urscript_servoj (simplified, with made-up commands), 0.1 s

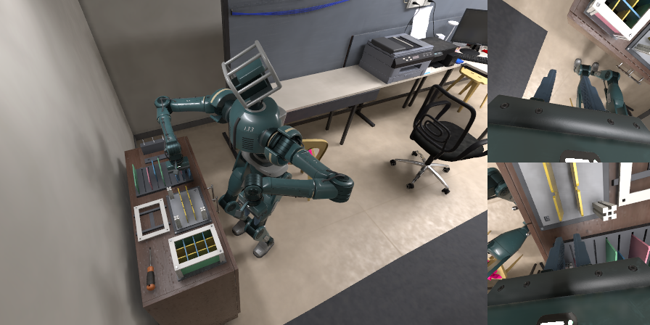R joints 88 47 -99 116 84 -80 0, 396 -167 927, 0 1 -100, 94 -34 0, 18. L joints 139 75 -125 123 -74 94 -136, 349 330 1078, 0 0 -100, 0 -100 0, 44. Torso joints 420. Base. Camera 741 727 1975, -46 -52 -72, -75 67 -1
right: servoj([1.5324, 0.8147, -1.7304, 2.0319, 1.4618, -1.4045, 0.0072])
right: rq_move(213)
left: servoj([2.4179, 1.3148, -2.1872, 2.1396, -1.2936, 1.6418, -2.3697])
left: rq_move(154)
set_torso([0.420])
set_base([0.000, 0.000, 0.0000])

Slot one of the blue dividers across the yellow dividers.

right: servoj([1.5299, 0.9815, -1.7433, 2.1652, 1.4374, -1.4075, -0.0292])
